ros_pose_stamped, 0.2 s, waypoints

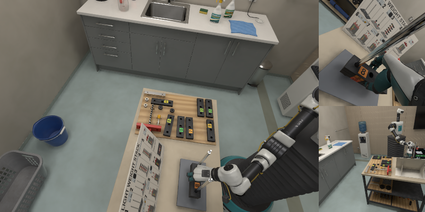R 616 -226 106, -3 -9 -100, 76 -65 3, 43, tips 15 18 124, 25 76 126, 5 76 125, -10 43 56, -22 42 51. Base. Camera 956 -175 1048, -36 -48 -80, -85 51 7
pose: {position: {x: 0.6159, y: -0.2257, z: 0.1060}, orientation: {x: 0.907, y: 0.418, z: -0.034, w: 0.034}}
gripper: {position: 0.0431}
thumb: {thumb_x: 0.0150, thumb_y: 0.0178, thumb_z: 0.1242}
index: {index_x: 0.0251, index_y: 0.0756, index_z: 0.1255}
middle: {middle_x: 0.0054, middle_y: 0.0760, middle_z: 0.1252}
ring: {ring_x: -0.0105, ring_y: 0.0426, ring_z: 0.0560}
little: {little_x: -0.0219, little_y: 0.0416, little_z: 0.0506}
base: {forward: 0.0000, left: 0.0000, turn_left: 0.000}

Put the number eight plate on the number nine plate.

pose: {position: {x: 0.6157, y: -0.2258, z: 0.1062}, orientation: {x: 0.907, y: 0.418, z: -0.034, w: 0.033}}
gripper: {position: 0.0282}
thumb: {thumb_x: 0.0160, thumb_y: 0.0338, thumb_z: 0.1212}
index: {index_x: 0.0241, index_y: 0.0676, index_z: 0.1235}
middle: {middle_x: 0.0054, middle_y: 0.0680, middle_z: 0.1232}
ring: {ring_x: -0.0107, ring_y: 0.0428, ring_z: 0.0557}
little: {little_x: -0.0215, little_y: 0.0415, little_z: 0.0506}
base: {forward: 0.0001, left: 0.0001, turn_left: 0.000}
